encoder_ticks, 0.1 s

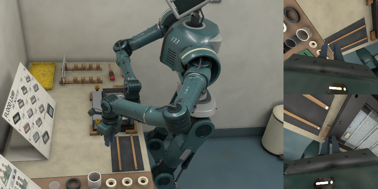R joints 63 0 -98 95 62 -86 57, 299 90 65, 1 0 -100, 66 -75 0, 10. L joints 85 65 -103 110 -98 74 5, 414 305 139, 1 0 -100, -67 -74 0, 19. Torso joints 453. Base. Camera 461 1297 1124, -14 -80 -59, -99 12 7
2764,2046,936,3135,2751,1074,2701,10,3012,2783,880,3296,927,2891,2101,19,453,0,0,2048

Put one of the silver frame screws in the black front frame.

2764,2047,937,3134,2754,1073,2700,22,3012,2783,880,3296,927,2891,2101,19,453,0,0,2048
